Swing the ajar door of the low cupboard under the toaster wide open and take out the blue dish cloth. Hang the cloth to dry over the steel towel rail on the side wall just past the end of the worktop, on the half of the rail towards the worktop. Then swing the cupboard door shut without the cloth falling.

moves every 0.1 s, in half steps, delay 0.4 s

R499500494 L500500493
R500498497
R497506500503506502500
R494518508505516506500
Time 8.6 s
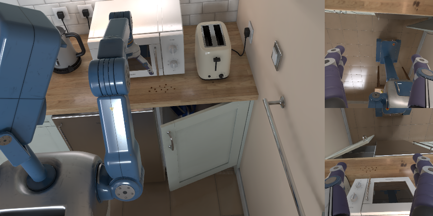C550 R455710470500600500400500497126t500425646i512574647m488574647e457638384 L342676467500600500600500503126t500575645i512426647m488426647e345639383

R490532515506526509500
R487544522509536511500
R484556530513548516500
R483566534512560521500
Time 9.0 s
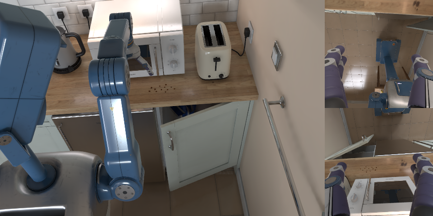C550 R454713472497600502400497505126t500425646i512574647m488574647e458638385 L342675467500600500600500503126t500575645i512426647m488426647e345639384

R483574537511570525500
R486578537512580528500
R489582536512590531500
R497588535512598535500
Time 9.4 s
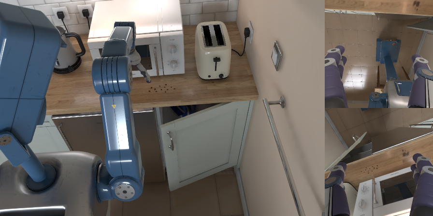C550 R450726480487598512410483541126t500425646i512574647m488574647e459640389 L342675467500600500600500503126t500575645i512426647m488426647e345639384

R508586530511602537500
R519586521508608537500
R532586513507614539500
R543586501508614537500
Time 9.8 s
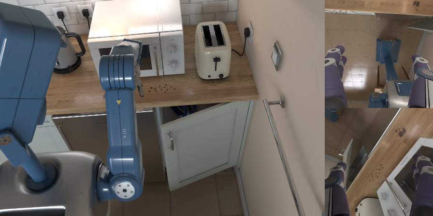C550 R448745489480593531461463584126t500425646i512574647m488574647e462644396 L342675467500600500600500503126t500575645i512426647m488426647e345639384

R549584486510612534500
R560580474511610533500
R569570465515604530500
R571564455517596524500
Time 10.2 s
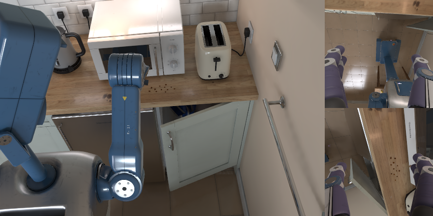C550 R454761492487587548535459584126t500425646i512574647m488574647e466650403 L342675467500600500600500503126t500575645i512426647m488426647e345639384

R570554449516588519500
R566542449515576513500
R559532449516566509500
R552524451515556506500
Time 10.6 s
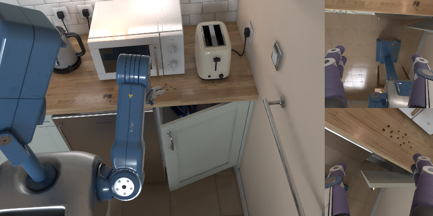C550 R471777486512580558593470523126t500425646i512574647m488574647e470656409 L342675467500600500600500503126t500575645i512426647m488426647e345639384

R542516459512542504500
R530512468509530501500
R521506478504518501500
R508502489501508498500
